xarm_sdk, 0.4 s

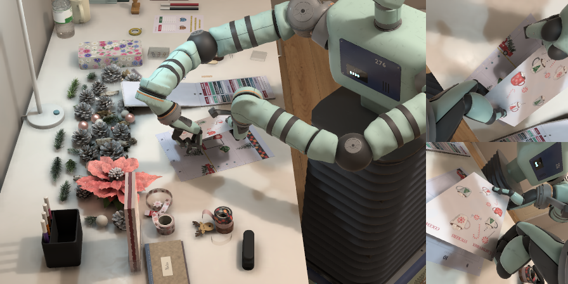R 530 -270 70, 15 8 -99, -72 69 -6, 0, tips 18 37 68, 15 39 104, 5 37 63. L 380 -265 84, -37 -85 -36, 5 -41 91, 0, tips 13 -33 104, 18 -39 105, 4 -42 104. Camera 1504 784 1300, -55 -54 -64, -70 71 0
right.set_servo_cartesian([529.5, -270.1, 70.1, -176.6, 9.3, -133.1])
right.set_gripper_position(0)
right.move_thumb(17.8, 37.0, 67.5)
right.move_index(14.6, 39.2, 104.3)
right.move_middle(5.2, 36.8, 62.7)
left.set_servo_cartesian([379.8, -264.9, 84.4, 111.5, 11.1, -19.2])
left.set_gripper_position(0)
left.move_thumb(13.0, -33.1, 104.1)
left.move_index(17.8, -39.2, 104.5)
left.move_middle(3.8, -41.7, 104.3)

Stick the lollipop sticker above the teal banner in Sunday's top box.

right.set_servo_cartesian([525.0, -300.6, 62.0, -176.6, 9.2, -133.1])
right.move_thumb(17.8, 37.1, 67.6)
right.move_index(14.3, 39.7, 104.8)
right.move_middle(5.3, 36.5, 62.9)
left.set_servo_cartesian([380.0, -264.7, 84.3, 111.5, 11.1, -19.2])
left.move_thumb(17.8, -50.8, 97.2)
left.move_index(15.9, -25.1, 97.5)
left.move_middle(4.0, -39.5, 103.1)
